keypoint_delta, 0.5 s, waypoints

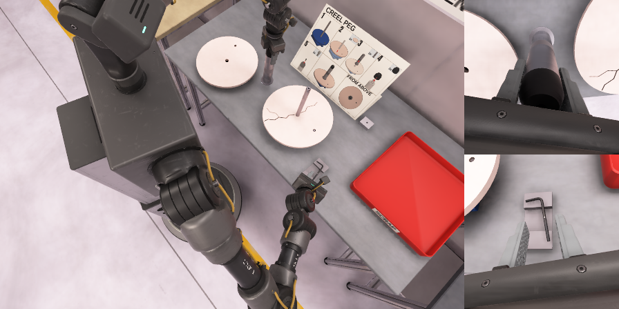R 294 991 261, 48 65 58, 77 0 -64, 36. L 130 874 746, 0 100 0, 34 0 -94, 41. Base. Camera 1086, -3 94 34, 100 3 0

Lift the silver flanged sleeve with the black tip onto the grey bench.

R500500500 L499554500497501509504501491 B500500500
